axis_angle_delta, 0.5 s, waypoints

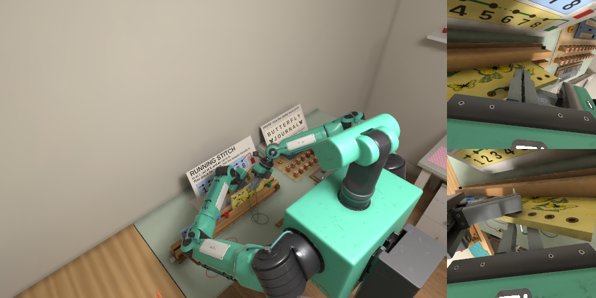R 570 -143 141, 0 62 -79, 0 -79 -62, 18. L 609 -134 140, 0 -62 -78, 0 -78 62, 2. Base. Camera -138 554 1279, 60 -45 -66, -63 -77 -5

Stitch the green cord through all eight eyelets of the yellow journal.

right position: 0.4 -2.8 3.6
left position: 5.8 0.3 2.6; rotation: -0.21 -0.96 -0.20 4.4; gripper: 0.0
base: 0.0 0.0 0.0
